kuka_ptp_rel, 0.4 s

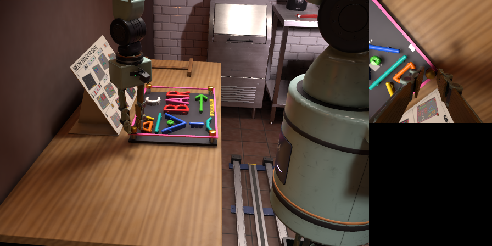R joints 30 56 119 -2 5 -161, 594 -325 69, 0 -1 -100, 73 69 0, 35. Torso joints 319. Base. Camera 330 779 694, 6 -87 -48, -100 -8 2

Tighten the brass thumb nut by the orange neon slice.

PTP_REL {A1 -0.08, A2 0.02, A3 -0.04, A4 -0.56, A5 0.03, A6 0.89}
GRIP(13.3)
